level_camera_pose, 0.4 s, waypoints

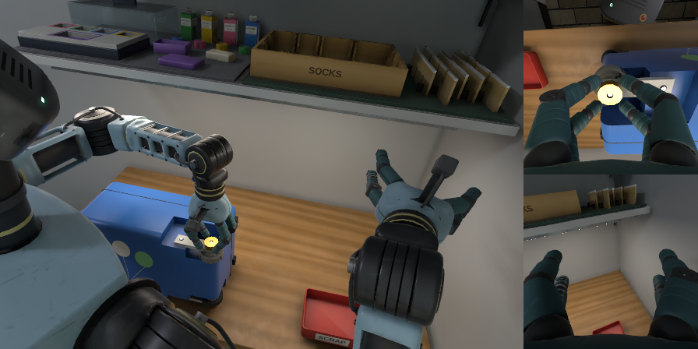R 251 262 389, 49 10 87, 86 11 -50, 112, tips 19 -66 131, 19 66 131, -19 66 131, -19 -66 131. L -73 539 526, 0 100 0, -96 0 27, 22, tips 19 19 131, 19 -19 131, -19 -19 131, -19 19 131. Base. Camera 774, 4 56 83, 100 -8 0
R563565347549510587586511450112t500500500i500500500m500500500r500500500 L482635381500600500404500527022t500500500i500500500m500500500r500500500 B500500500

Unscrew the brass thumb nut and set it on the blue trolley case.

L482635381500600500406500533012t499495500i500505500m500505500r500496500
